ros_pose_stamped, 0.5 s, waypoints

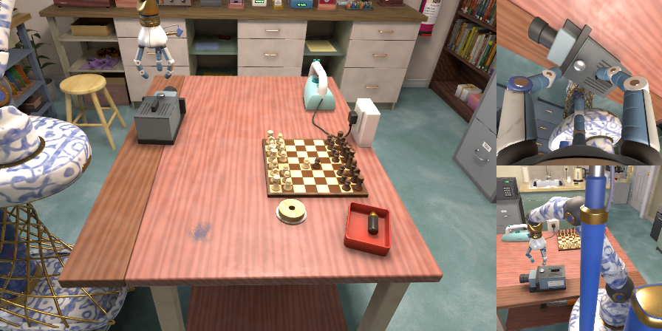R 380 342 199, 0 1 -100, 6 -100 -1, 61, tips 0 -39 147, 33 19 147, -33 19 147. Base. Camera 696 -724 637, -1 79 -61, 100 2 2
pose: {position: {x: 0.3797, y: 0.3418, z: 0.1988}, orientation: {x: -0.999, y: -0.032, z: 0.002, w: 0.003}}
gripper: {position: 0.0615}
thumb: {thumb_x: 0.0000, thumb_y: -0.0391, thumb_z: 0.1471}
index: {index_x: 0.0333, index_y: 0.0191, index_z: 0.1469}
middle: {middle_x: -0.0335, middle_y: 0.0194, middle_z: 0.1470}
base: {forward: 0.0000, left: 0.0000, turn_left: 0.000}

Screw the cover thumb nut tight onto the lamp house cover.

pose: {position: {x: 0.3793, y: 0.3416, z: 0.2290}, orientation: {x: -0.999, y: -0.031, z: 0.004, w: 0.001}}
gripper: {position: 0.0685}
thumb: {thumb_x: 0.0000, thumb_y: -0.0426, thumb_z: 0.1470}
index: {index_x: 0.0371, index_y: 0.0213, index_z: 0.1468}
middle: {middle_x: -0.0368, middle_y: 0.0220, middle_z: 0.1469}
base: {forward: 0.0000, left: 0.0002, turn_left: 0.000}
